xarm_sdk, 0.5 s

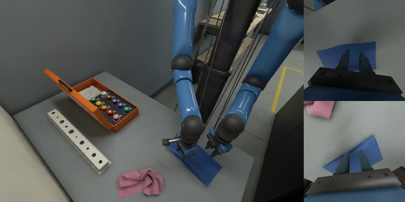R 453 105 65, -7 -4 -100, -51 -85 7, 32. L 351 207 65, -4 -5 -100, 50 86 -7, 31. Base. Camera 808 189 701, -58 -44 -69, -64 77 4
right.set_servo_cartesian([453.2, 104.9, 65.2, 175.9, 2.0, -31.2])
right.set_gripper_position(289)
left.set_servo_cartesian([350.8, 206.8, 65.1, -176.2, -0.5, 149.9])
left.set_gripper_position(280)
base.move(0.0, 0.0, 0.0)

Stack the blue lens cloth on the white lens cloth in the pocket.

right.set_servo_cartesian([449.0, 128.5, 52.7, 179.0, 3.0, -13.4])
left.set_servo_cartesian([323.2, 177.0, 51.1, -179.3, -0.2, 167.2])
